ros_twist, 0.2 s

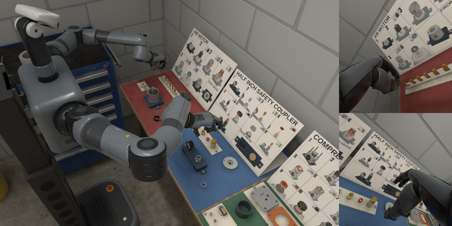R 555 -286 998, 33 -8 -94, 90 -26 34, 78, tips 17 -1 123, 28 94 125, 6 94 125, -13 40 67. L 635 270 943, 17 22 -96, -95 -21 -22, 0, tips 19 -45 121, 25 -59 122, 6 -44 75, -13 -40 67. Base. Camera 28 -845 1861, 36 60 -71, 86 -52 0

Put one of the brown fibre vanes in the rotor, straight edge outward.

right_twist: {linear: {x: 0.000, y: 0.000, z: 0.000}, angular: {x: 0.00, y: 0.00, z: 0.00}}
right_gripper: {position: 0.078}
right_thumb: {thumb_x: 0.000, thumb_y: 0.000, thumb_z: 0.000}
right_index: {index_x: 0.000, index_y: 0.000, index_z: 0.000}
right_middle: {middle_x: 0.000, middle_y: 0.000, middle_z: 0.000}
right_ring: {ring_x: 0.000, ring_y: 0.000, ring_z: 0.000}
left_twist: {linear: {x: -0.131, y: -0.120, z: 0.122}, angular: {x: -0.08, y: 0.14, z: -0.89}}
left_gripper: {position: 0.000}
left_thumb: {thumb_x: 0.000, thumb_y: 0.000, thumb_z: 0.000}
left_index: {index_x: 0.000, index_y: 0.000, index_z: 0.000}
left_middle: {middle_x: 0.000, middle_y: 0.000, middle_z: 0.000}
left_ring: {ring_x: 0.000, ring_y: 0.000, ring_z: 0.000}
cmd_vel: {linear: {x: 0.000, y: 0.000}, angular: {z: 0.00}}
